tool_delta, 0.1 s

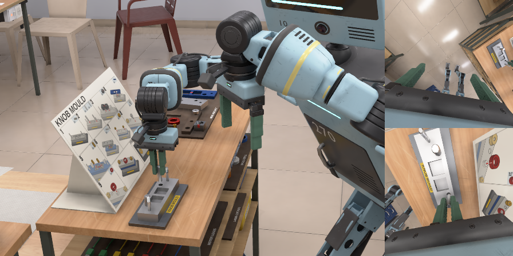R -137 838 1554, 0 100 -1, -96 0 27, 10. L 68 555 1174, -1 100 0, -43 0 90, 110. Base. Camera 920, -2 42 91, 100 5 0

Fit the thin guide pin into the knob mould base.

R501500509500499500490 B500500500
